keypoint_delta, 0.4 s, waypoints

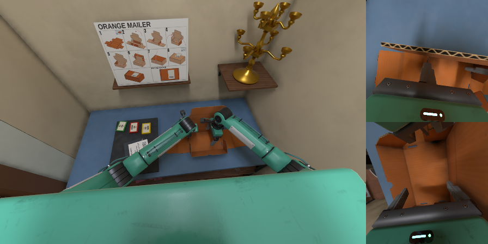R 168 761 411, -17 98 -2, -12 0 99, 105. L 33 759 443, 6 92 39, 99 -10 9, 0. Base. Head -5 56. Camera 1702, 0 83 56, 100 0 0

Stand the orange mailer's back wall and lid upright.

R555473493532499497536507497 L500505500504501499495502498 B500499499
